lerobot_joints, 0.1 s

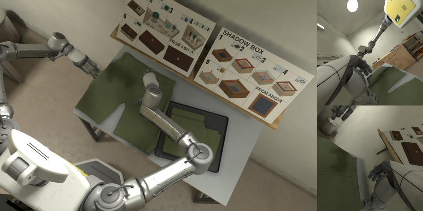R joints 65 48 -82 109 23 -49 46, 692 -68 1003, 36 -11 -93, 65 75 16, 63, tips 12 11 134, 25 90 135, 6 91 135, -11 91 131. L joints 60 66 -100 78 7 68 48, 572 242 987, -6 -64 -77, 7 77 -64, 64, tips 12 -11 134, 25 -91 135, 7 -91 136, -12 -91 132. Torso joints 812. Base. Camera 140 -307 2322, 33 10 -94, 50 -86 8
{"right_j1.pos": 65.1, "right_j2.pos": 48.2, "right_j3.pos": -81.9, "right_j4.pos": 109.3, "right_j5.pos": 23.1, "right_j6.pos": -48.7, "right_j7.pos": 46.4, "right_grip.pos": 61, "right_thumb_x.pos": 12.1, "right_thumb_y.pos": 11.2, "right_thumb_z.pos": 134.0, "right_index_x.pos": 24.9, "right_index_y.pos": 90.4, "right_index_z.pos": 135.1, "right_middle_x.pos": 6.2, "right_middle_y.pos": 90.6, "right_middle_z.pos": 134.9, "right_ring_x.pos": -11.3, "right_ring_y.pos": 91.3, "right_ring_z.pos": 131.4, "left_j1.pos": 60.4, "left_j2.pos": 65.9, "left_j3.pos": -99.8, "left_j4.pos": 77.6, "left_j5.pos": 6.9, "left_j6.pos": 68.2, "left_j7.pos": 48.4, "left_grip.pos": 61, "left_thumb_x.pos": 12.1, "left_thumb_y.pos": -10.9, "left_thumb_z.pos": 134.1, "left_index_x.pos": 25.2, "left_index_y.pos": -90.7, "left_index_z.pos": 135.4, "left_middle_x.pos": 6.9, "left_middle_y.pos": -90.7, "left_middle_z.pos": 135.6, "left_ring_x.pos": -11.7, "left_ring_y.pos": -91.2, "left_ring_z.pos": 131.5, "t1.pos": 811.6, "forward.pos": 0.0, "left.pos": 0.0, "turn_left.pos": 0.0}

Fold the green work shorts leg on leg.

{"right_j1.pos": 65.1, "right_j2.pos": 48.2, "right_j3.pos": -81.9, "right_j4.pos": 109.3, "right_j5.pos": 23.1, "right_j6.pos": -48.7, "right_j7.pos": 46.4, "right_grip.pos": 61, "right_thumb_x.pos": 12.4, "right_thumb_y.pos": 11.9, "right_thumb_z.pos": 133.9, "right_index_x.pos": 24.8, "right_index_y.pos": 89.7, "right_index_z.pos": 135.1, "right_middle_x.pos": 6.2, "right_middle_y.pos": 90.0, "right_middle_z.pos": 135.0, "right_ring_x.pos": -11.3, "right_ring_y.pos": 91.5, "right_ring_z.pos": 131.4, "left_j1.pos": 60.4, "left_j2.pos": 65.9, "left_j3.pos": -99.8, "left_j4.pos": 77.6, "left_j5.pos": 6.9, "left_j6.pos": 68.2, "left_j7.pos": 48.4, "left_grip.pos": 61, "left_thumb_x.pos": 12.5, "left_thumb_y.pos": -11.3, "left_thumb_z.pos": 134.1, "left_index_x.pos": 25.1, "left_index_y.pos": -90.9, "left_index_z.pos": 135.4, "left_middle_x.pos": 6.9, "left_middle_y.pos": -90.9, "left_middle_z.pos": 135.6, "left_ring_x.pos": -11.7, "left_ring_y.pos": -90.5, "left_ring_z.pos": 131.5, "t1.pos": 811.6, "forward.pos": 0.0, "left.pos": 0.0, "turn_left.pos": 0.2}
